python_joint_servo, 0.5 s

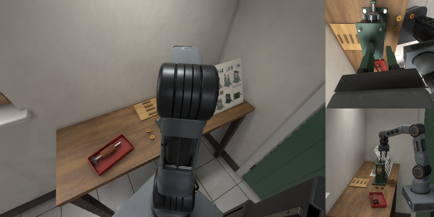R joints 51 7 104 0 69 46, 310 -313 1009, 0 0 -100, -99 12 0, 32. Torso joints 414. Base. Head -45 46. Camera -3 109 1443, 49 -49 -72, -71 -70 0
arm.servo_j([0.895, 0.117, 1.821, -0.003, 1.199, 0.795])
arm.gripper.move(0.032)
torso.move(0.414)
base.move(0.000, 0.000, 0.000)
head.move(-0.790, 0.801)

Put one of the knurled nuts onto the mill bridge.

arm.servo_j([1.099, 0.079, 2.101, -0.001, 0.962, -0.171])
arm.gripper.move(0.035)
